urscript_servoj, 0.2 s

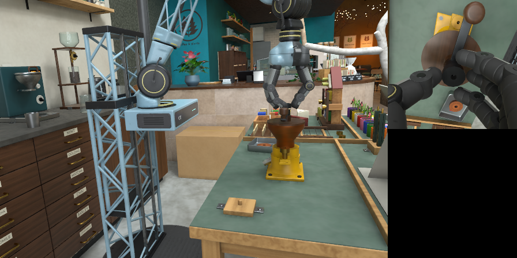R joints -19 21 -46 115 17 53 135, 570 -192 227, -4 -1 -100, -99 -15 4, 34, tips 0 -26 175, 30 13 174, 0 31 179, -30 13 174. Torso joints 480. Camera 545 -1109 349, -28 94 -21, 96 27 -6
servoj([-0.3250, 0.3624, -0.8063, 2.0049, 0.2922, 0.9328, 2.3585])
rq_move(199)
set_thumb([0.000, -0.026, 0.175])
set_index([0.030, 0.013, 0.174])
set_middle([0.000, 0.031, 0.179])
set_ring([-0.030, 0.013, 0.174])
set_torso([0.480])

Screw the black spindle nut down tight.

servoj([-0.3406, 0.3372, -0.8210, 1.9913, 0.2669, 0.9650, 2.3779])
rq_move(166)
set_thumb([0.000, -0.040, 0.175])
set_index([0.030, 0.033, 0.177])
set_middle([0.000, 0.040, 0.178])
set_ring([-0.030, 0.032, 0.177])
